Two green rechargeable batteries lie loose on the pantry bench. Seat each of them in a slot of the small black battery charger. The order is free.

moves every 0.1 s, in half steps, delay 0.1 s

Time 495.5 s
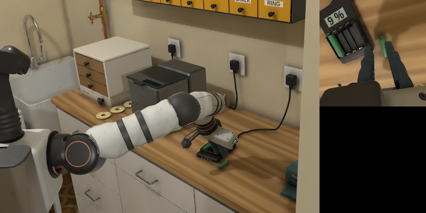C525 R533692560527593523564500424024e503615489

R498502490
hold
hold
R502504501503502497500
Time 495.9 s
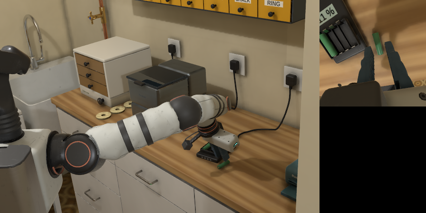C525 R533693559527594522564500423024e503615488

R506508505505502494500
R509510508508500491500
R511512509509500489500
R509516508509500489500
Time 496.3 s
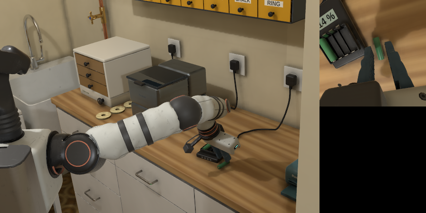C525 R535695561532591526563500423024e503616489

R508518506508500491500
R506518505
R505518504501500498500
R502512501
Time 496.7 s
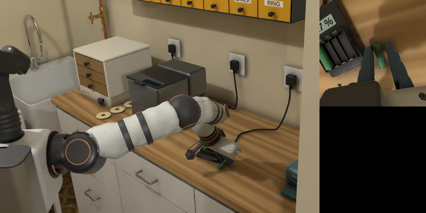C525 R537700562536589529563500423024e502616492

R500504497
hold
hold
R498498499
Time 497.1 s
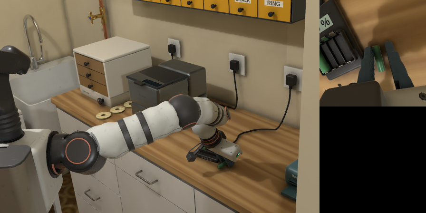C525 R537701562536588530563500423024e502616492

R498498499500500500476
hold
hold
hold
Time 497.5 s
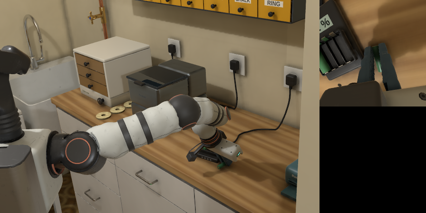C525 R538701562536588530563500423012e502616492

hold
hold
R495476503501498498500
R490452510503496497500
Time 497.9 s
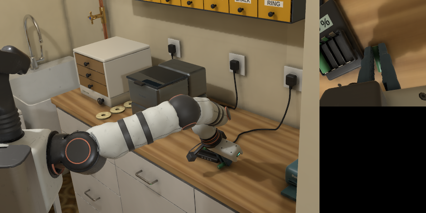C525 R537699563536588530564500423012e503616491

R481448518505492494500
R473458527508486491500
R467474538510482490500
R465488544513480490500
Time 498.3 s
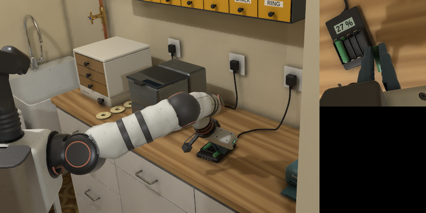C525 R532690569538584538571500430012e502612490

R469498539512482492500
R473500530509486492500
R483500515
R492498504
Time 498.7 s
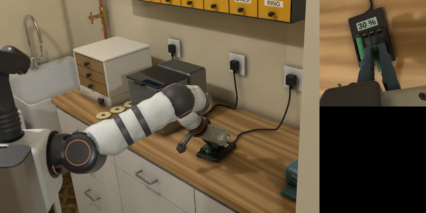C525 R527690575539579547578500437012e499609495

hold
hold
R508498509504500498500
R518496519507500495500
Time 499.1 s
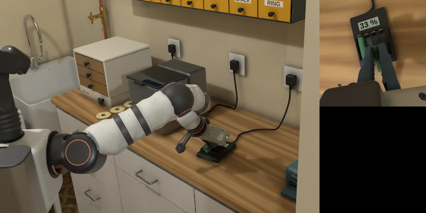C525 R528690576539579548578500437012e499609496

R518500522508500493500
R515504520507500495500
R510506513505500497500
R503508505
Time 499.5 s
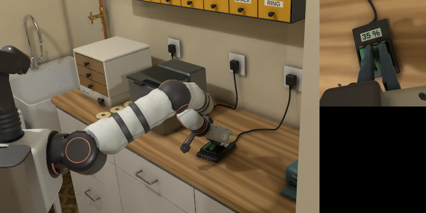C525 R532691581541575552578500437012e497609501

R498508499
R495506496
R495504496
R495504496
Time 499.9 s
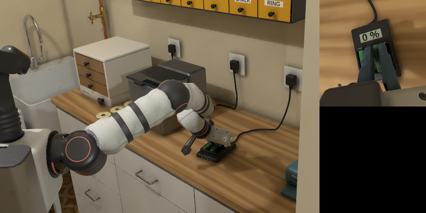C525 R532692581542575552578500437012e497610502

hold
R495500496500500500511
hold
hold
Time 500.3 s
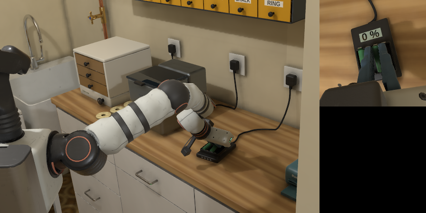C525 R532693581541575552578500437017e497610502

R496498499
hold
hold
hold
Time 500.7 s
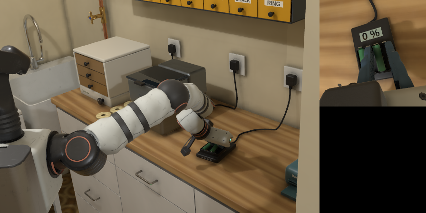C525 R532693581542575552578500437024e497610503

R498486496497500500500
R497476495496500502500
R497478495495500503500
R499484494495500503500
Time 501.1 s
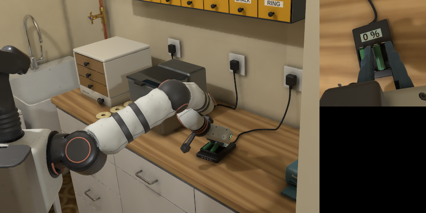C525 R531689580540577550578500437024e497609500

R508492493496500505500
R513498493497500503500
R509502495
R503506497
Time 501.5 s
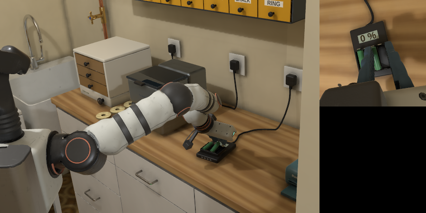C525 R534689579539579548578500437024e499610499

R498516499500500500500
R497524500
R497518497
hold
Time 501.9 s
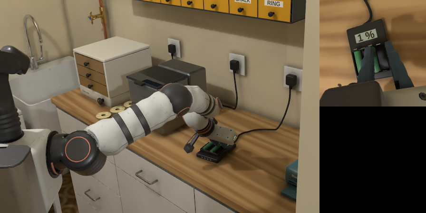C525 R534692579539579548578500437024e498612500

hold
R493480497497500500500
R481454495496500502540
R453442488492500507540
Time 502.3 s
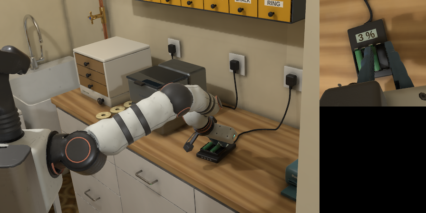C525 R533688579538580547578500437025e499610498

R428446478490500510540
R415448475487500510524
R414452477486500512500
R422460479487498510500
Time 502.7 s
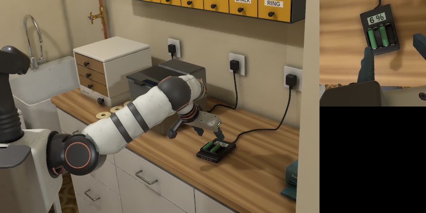C525 R516677574532586539577500437070e497602493

R440468482490498510500
R466482488
R487494494
hold
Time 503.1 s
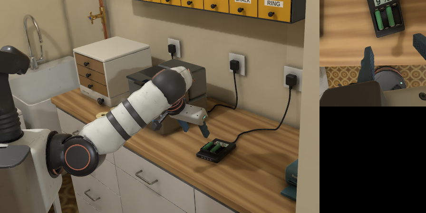C525 R508672572529589536578500437070e495599491

hold
R497498500
hold
R497498500498500499500
